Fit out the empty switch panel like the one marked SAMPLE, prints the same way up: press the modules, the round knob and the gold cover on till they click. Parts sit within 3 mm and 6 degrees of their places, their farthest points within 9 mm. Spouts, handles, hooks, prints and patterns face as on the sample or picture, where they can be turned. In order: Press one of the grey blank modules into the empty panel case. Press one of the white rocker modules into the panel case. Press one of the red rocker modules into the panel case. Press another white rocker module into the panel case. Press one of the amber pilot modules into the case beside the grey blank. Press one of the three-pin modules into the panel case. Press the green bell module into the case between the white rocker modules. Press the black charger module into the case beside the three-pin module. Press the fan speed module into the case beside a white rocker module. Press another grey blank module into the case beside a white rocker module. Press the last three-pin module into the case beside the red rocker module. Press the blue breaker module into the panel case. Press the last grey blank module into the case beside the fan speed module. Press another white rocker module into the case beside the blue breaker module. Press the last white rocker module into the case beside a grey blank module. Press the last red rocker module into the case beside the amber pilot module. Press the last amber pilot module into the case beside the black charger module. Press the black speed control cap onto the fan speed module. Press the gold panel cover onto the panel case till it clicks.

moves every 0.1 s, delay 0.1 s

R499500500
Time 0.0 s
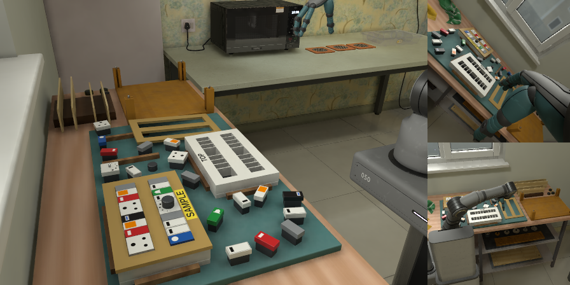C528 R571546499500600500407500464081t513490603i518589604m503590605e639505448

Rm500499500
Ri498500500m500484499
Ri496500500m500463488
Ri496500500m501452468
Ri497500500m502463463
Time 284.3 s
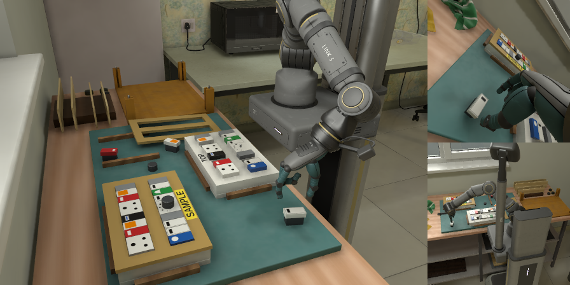C528 R545609403500600500400500491034t513508605i513571606m505537562e552528476

R500502498
hold
R500500500500500500500
hold
R499500501
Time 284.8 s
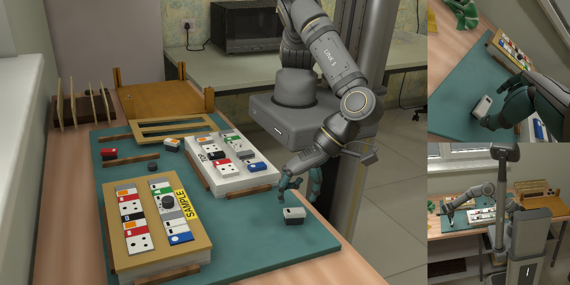C528 R545610402500600500400500492034t513508605i513571606m505537562e553529475

hold
R498501501
R498503500
R498507500
R499511500
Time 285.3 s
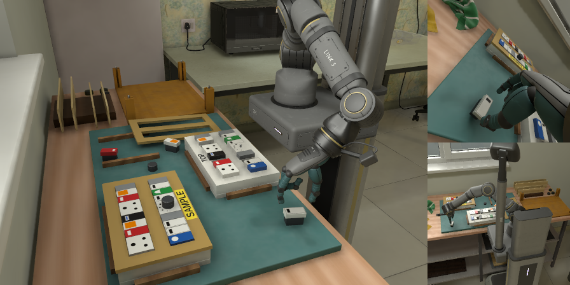C528 R545611402500600500400500492034t513508605i513571606m505537562e553529475

R499514500e497509495
R500515500
R499514501
R499511501
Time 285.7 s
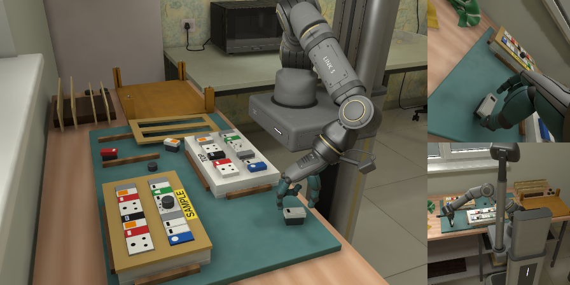C528 R545615402500600500400500492034t513508605i513571606m505537562e552532474

R499507501
hold
hold
hold
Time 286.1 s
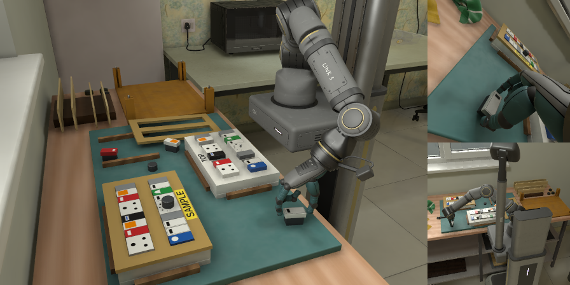C528 R545618402500600500400500492034t513508605i513571606m505537562e552533473

Rt500503500i500498500
Rt500505500i500495500
Rt500505500
Rt500505500i500495500
Rt500504500i500495500
Rt500499500i500499500
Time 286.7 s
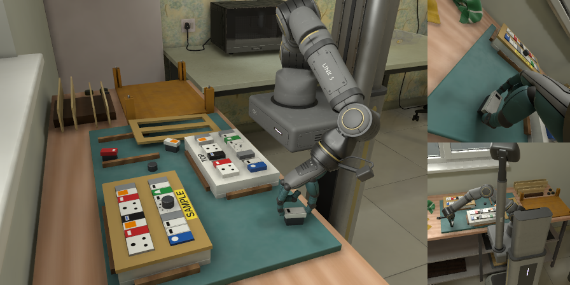C528 R545618402500600500400500492026t513512605i513565606m505537562e552533473

Rt500505499i500495499m500500499
Rt501511498i501489498m500500497
R500498501t501516497i501486497
R500494501m500500497
R499488501500499500500t501516497i502485497m500500497
R498477504500498500500
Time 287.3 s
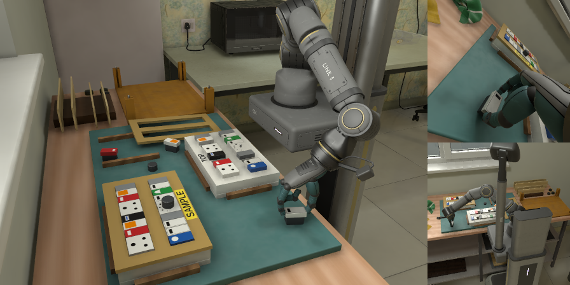C528 R545617402500600500400500492024t513514604i513564605m505537559e552532473

R496468509500496500500m500500497
R492461521500494500500
R487462533500493500500
R481472548500492500500t501515498m500500498
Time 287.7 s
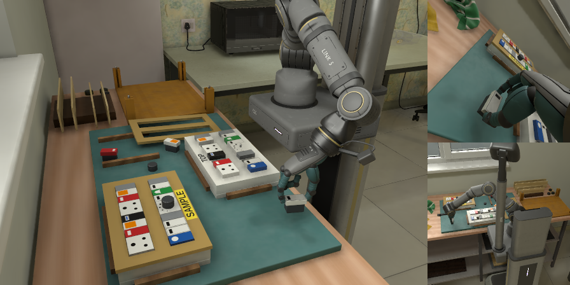C528 R544607405500600500401500487024t513514604i514564605m505537556e551523481

R477483559500492500500
R474493567500491500500
R473497571501491500500m500501498
R473500572501491500500
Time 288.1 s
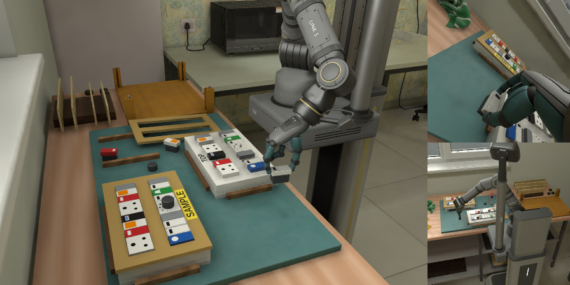C528 R537602423500600499403500477024t513514604i514564605m505537554e552509499

R474502571501491500500
R477504562501492500500
R481507550501493500500
R488507532
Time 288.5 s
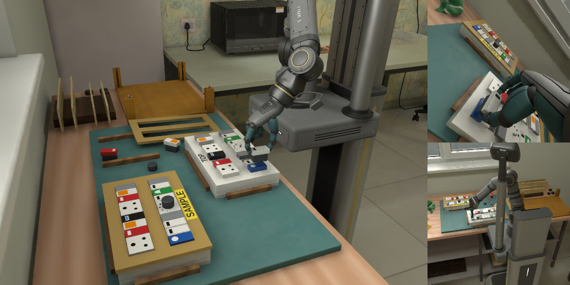C528 R528602444500600499405499468025t513514604i514564605m505538553e560502514

R493506517
hold
R499502502
hold
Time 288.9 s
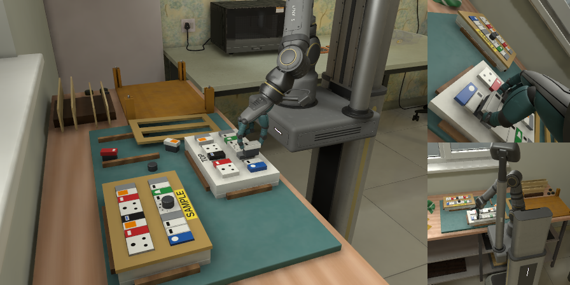C528 R526604450500600500406500465025t513514604i514564605m505538553e561501516

hold
hold
R497501500501501500500
R496503500502501500500
R496506500
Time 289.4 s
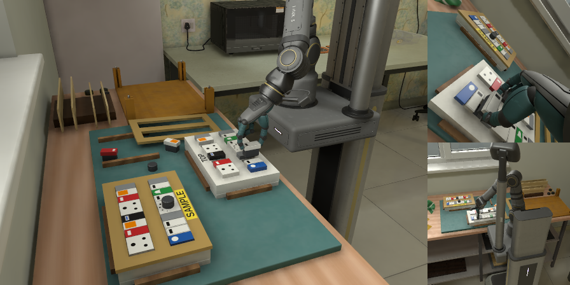C528 R526604450500600501406500466025t513514604i514564605m505538553e560501515

R497509500
R498511501
R499512500
R499511501
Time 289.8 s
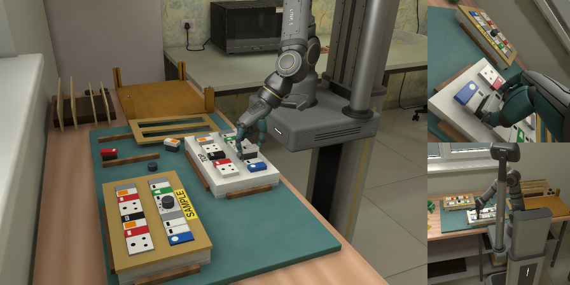C528 R525607450500600502406500466025t513514604i514564605m505538553e558502513

R500509500
hold
hold
R499501501
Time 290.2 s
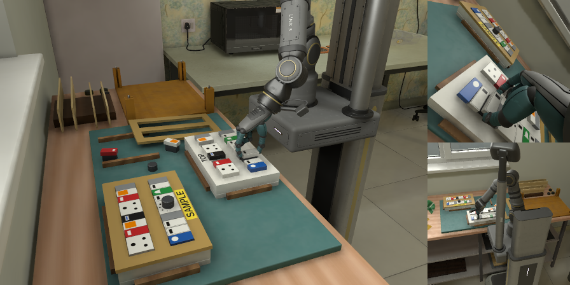C528 R525610450499600502406500466025t513513605i514564605m505538553e556503511

hold
hold
R499502501t503520496i501482496
R499504501t504530491i503472491m500500501
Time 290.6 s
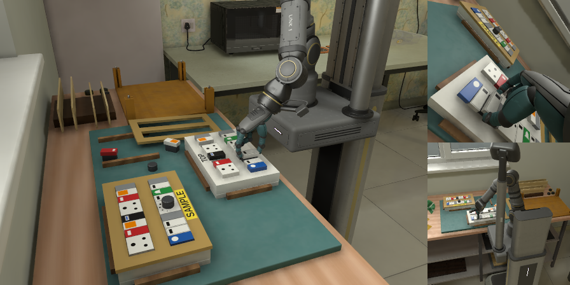C528 R525610450499600502406500466025t513513605i514564605m505538553e556503511

R499507501t504535488i504467488
R499509501t504536487i504466487
R499511501m500500499
R499513500
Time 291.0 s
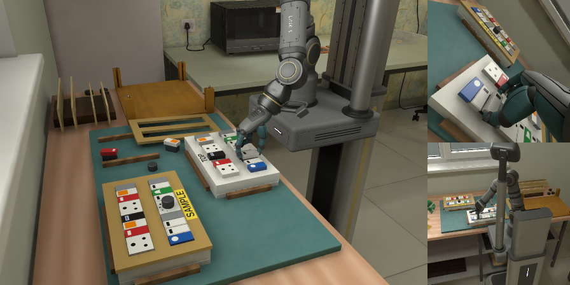C528 R525611450499600502406500466024t513515604i513563605m505538554e555504510

R499512500e487505492
R499514501
R499513501
R499513501
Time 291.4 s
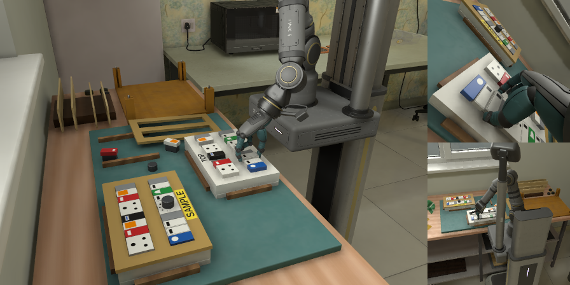C528 R525613450499600501406500466023t513515604i513563605m505538552e552504508

R499511501501500499500
hold
R499506501
R499502501
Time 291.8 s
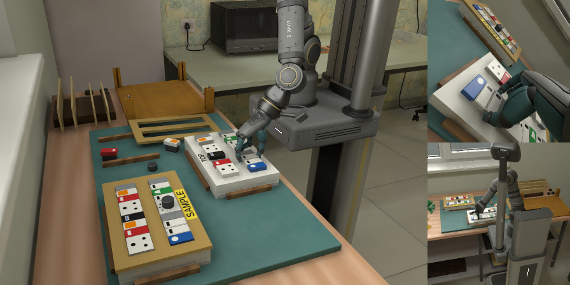C528 R525614450499600501406500466024t513514604i513563605m505538552e552504508

hold
hold
hold
hold
R499500501t502527493i503474492
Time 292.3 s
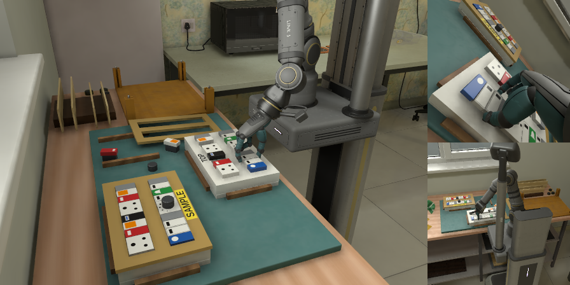C528 R525613450499600502406500466024t513514604i513563605m505538552e553504509

R499499501t501510499i501491499
Rt500499500i500501500
Rt500499500
R499499500t500499500i500502500
R499498500t500498500i500502500
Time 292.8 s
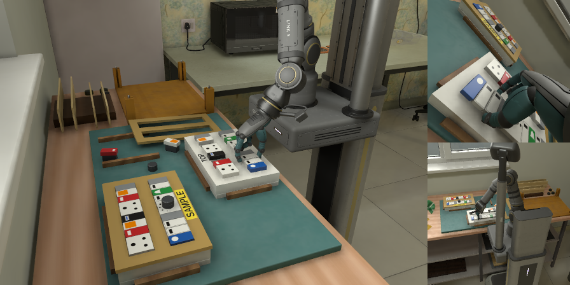C528 R525613450500600502406501466028t513512604i513565605m505538552e553504509

R499495500t500494499i500505500m500500502
R500491501t500495500m500499505
R500488501t500498500i499502500m500498506
R500487501t500501500m500499506
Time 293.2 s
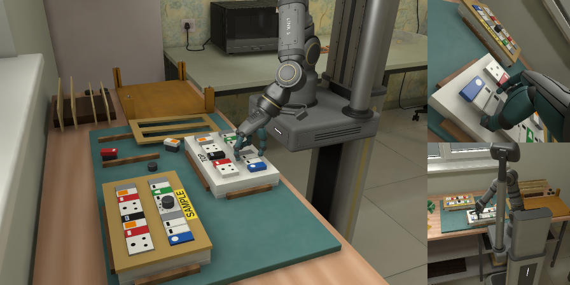C528 R525611450500600502406501466034t513507604i513570605m505537557e555503511

R499490501t500502500m500500505
Rt500502500
hold
Rm500500501
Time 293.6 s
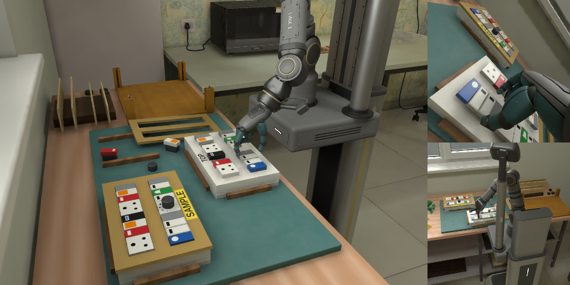C528 R525609450500600502406501466031t513509604i513569605m505536562e556503512

Rm500500501
hold
R500500500499500500500t500506500i500494500
R501500500498500499500t500511500i500489500
Rt500512500i500488500
R501500501498500500500t500508500i500495500
R500501501t500507499i501492499m500500499
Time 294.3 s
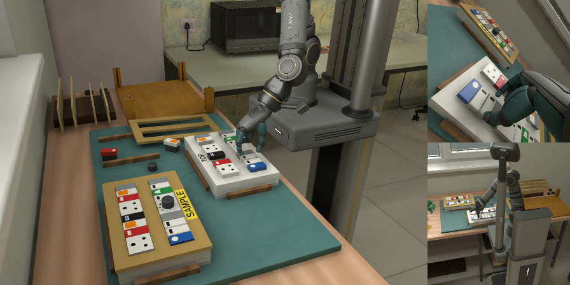C528 R526609450500600501406501466016t513519604i513559605m505536562e557502513

R499504501t500499500i500498500m500500501
R499508500t500502500i500497500m500500501
R499512500t500510498i501490497m500500499
R500513500t500500501i500499500m500501500
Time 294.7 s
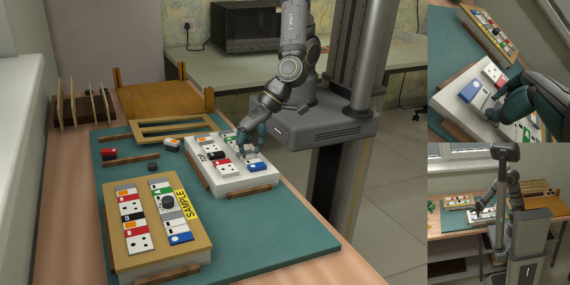C528 R526610450500600500406500466012t513522604i513555605m505536563e555503511

R500514501500500499500t500503500i500497500
R500513501t501508498i501492498m500500498
R499513501t502515495i503484494
R499509501t502513496i503486495m500500497
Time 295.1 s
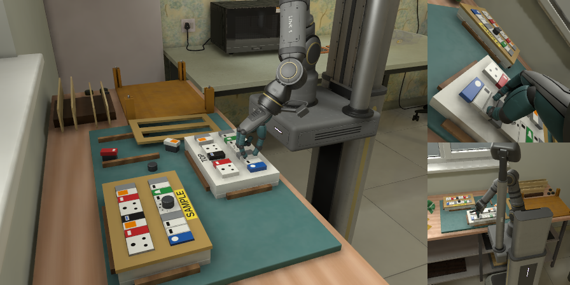C528 R526611450500600499406500466003t512527603i514547603m505537561e555503511

R498501501t502510498i501493498m500500497
R496497500t500494503i497515505m500500503
Rt500492503
Rt500491503m500499503
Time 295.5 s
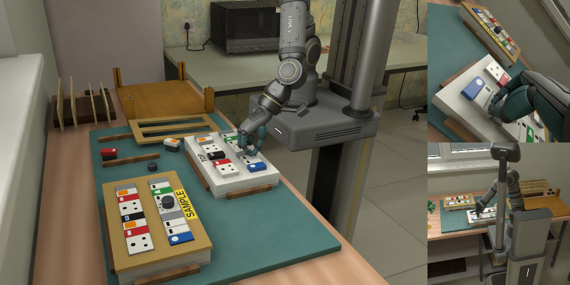C528 R526611450501600500406501466001t513529603i514547603m506537560e555503511

R500498501t500492502m500500501
Ri499504501
Rt500496501i500502500
Rt500501500i500501500
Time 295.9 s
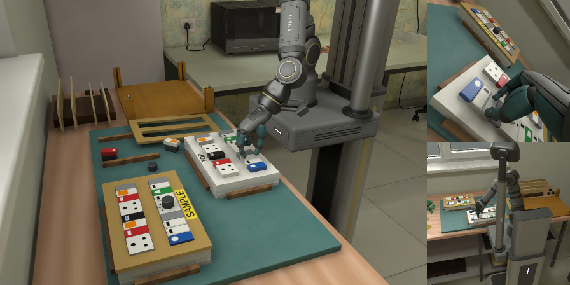C528 R526610450501600500406500466013t513520605i512555605m506536563e556503512

R499498501t500500499i500502500
R499494501t500495499i500508500
R498490501t500489499i500513500
R495487501500502500500t500488500i500513500
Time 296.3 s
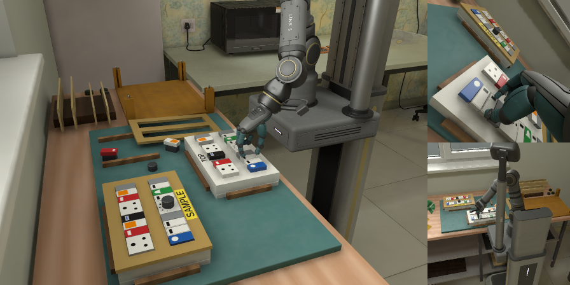C528 R526609450500600500406500466021t513516605i513562605m506536563e557502513

R486486503500505500500
R469488506500508500500
R453491510500511500500
R440495513500511500500i500501500
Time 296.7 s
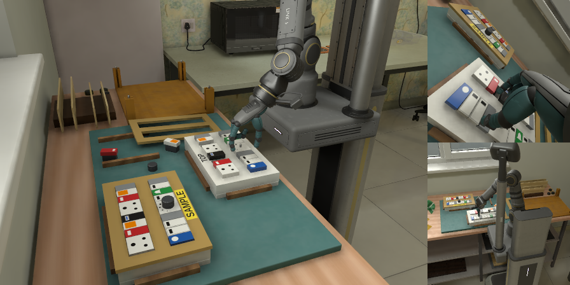C528 R518605452500600500404500473033t513508605i513571605m506536563e557502514

R433497514500511500500
R430499515500509500500
R429499515500508501500
R430500515500507501500
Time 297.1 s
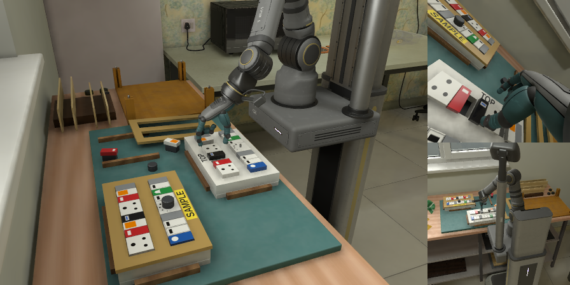C528 R497605455501600500401501484034t513508605i513571605m506536563e549504513

R430500515500506501500
R430500515500505500500
R429500515500504500500
R429499515500503501500
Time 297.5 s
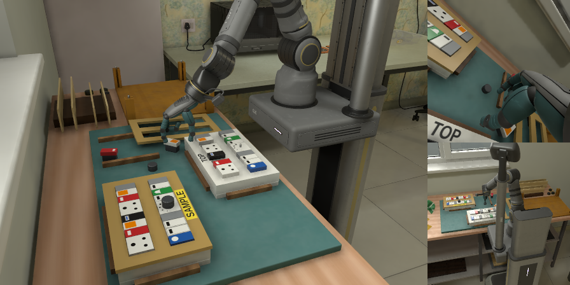C528 R475605460501600500401501490034t513508605i513571605m506536563e539508512

R430499515500503501500
R430499515500503501500
R431500515500503501500e462528507
R433503514
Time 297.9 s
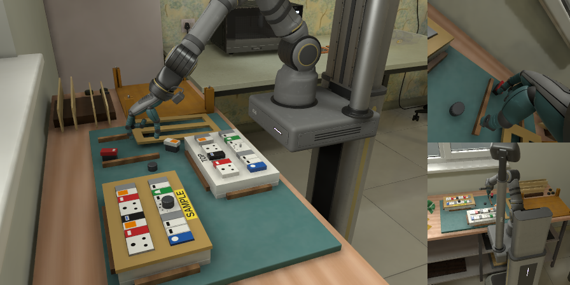C528 R452604464500600501400500493034t513508605i513571605m506536563e527516513

R439506513499502501500
R452510511499502500500
R466513507
R481513504
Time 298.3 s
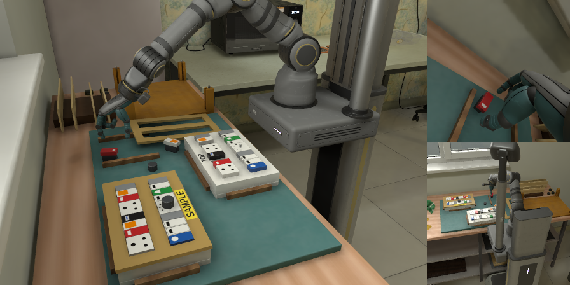C528 R435607467501600500400501495034t513508605i513571605m506536563e517526514

R490510502
R497506500500500501500
hold
hold
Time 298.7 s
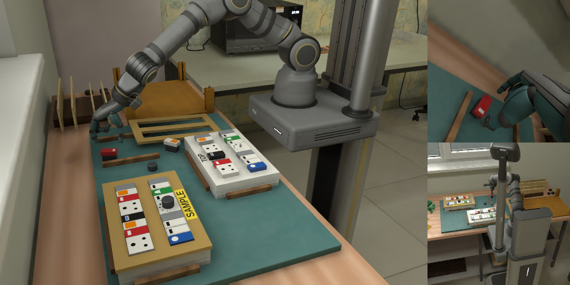C528 R433610467500600500400500495034t513508605i513571605m506536563e515528514

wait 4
R500499501
hold
hold
hold
R499501500
R498504499
R498508499
